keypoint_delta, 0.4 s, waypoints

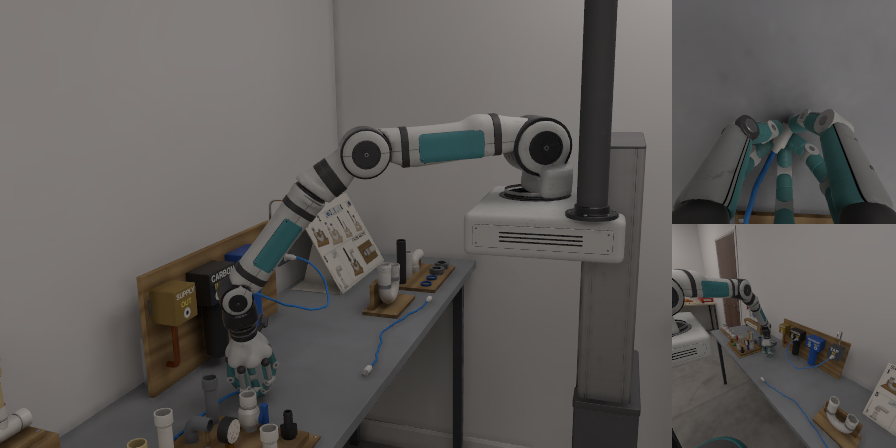R -206 693 1411, 10 97 22, 32 18 -93, 14, tips 0 -16 147, 21 -7 146, 7 10 146, -10 14 146, -19 -6 146. Base. Camera 711, -1 22 98, 100 4 0

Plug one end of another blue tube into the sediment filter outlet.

R499496501507503485497497511t500510494i489503494m493489492r505489494l511503494 B499500500
